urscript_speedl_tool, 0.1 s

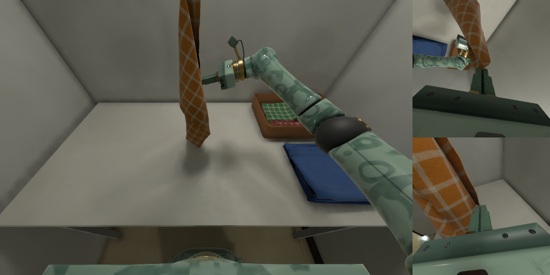R -21 239 477, -95 31 8, 9 1 100, 2. L -37 -17 423, 38 81 46, -33 -34 88, 3. Base. Head 0 49. Camera 553, 0 75 66, 100 0 0

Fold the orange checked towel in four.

speedl(in_tool([0.005, -0.010, -0.031, -0.10, -0.14, 0.01]), a=5) # right
rq_move(253) # right
speedl(in_tool([0.012, 0.004, -0.010, 0.08, 0.02, 0.34]), a=5) # left
rq_move(242) # left
set_base([0.000, 0.000, 0.00])
set_head([0.00, 0.00])
